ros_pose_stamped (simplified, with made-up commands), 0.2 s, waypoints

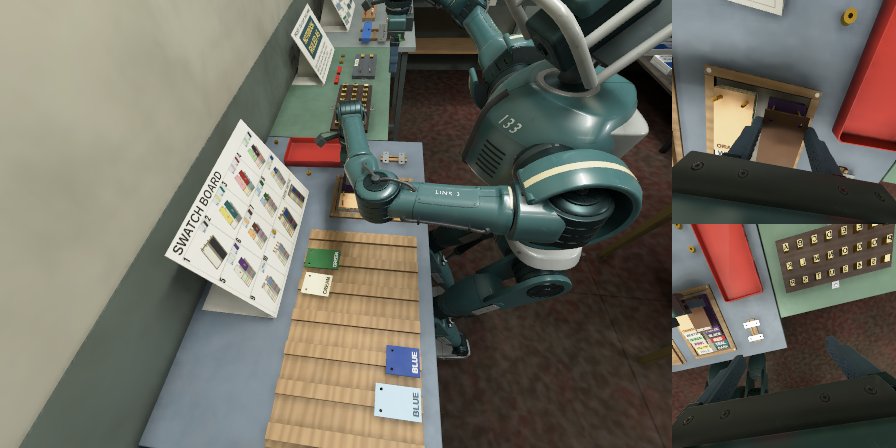R 333 -377 1088, 0 0 -100, -1 -100 0, 110. L 436 -112 861, 0 1 -100, -1 -100 -1, 57. Base. Camera 361 584 1515, 12 -60 -79, -99 -13 -5
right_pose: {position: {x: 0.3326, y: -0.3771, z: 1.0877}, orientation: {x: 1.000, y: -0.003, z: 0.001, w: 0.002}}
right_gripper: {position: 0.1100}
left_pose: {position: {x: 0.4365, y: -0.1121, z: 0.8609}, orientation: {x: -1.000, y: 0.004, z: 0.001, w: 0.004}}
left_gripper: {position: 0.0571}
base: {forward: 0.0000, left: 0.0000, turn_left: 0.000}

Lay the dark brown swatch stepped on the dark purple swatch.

right_pose: {position: {x: 0.3327, y: -0.3772, z: 1.0876}, orientation: {x: 1.000, y: -0.003, z: 0.001, w: 0.002}}
left_pose: {position: {x: 0.4401, y: -0.1120, z: 0.8584}, orientation: {x: -1.000, y: 0.003, z: 0.001, w: 0.004}}
left_gripper: {position: 0.0461}
base: {forward: -0.0001, left: 0.0000, turn_left: 0.000}
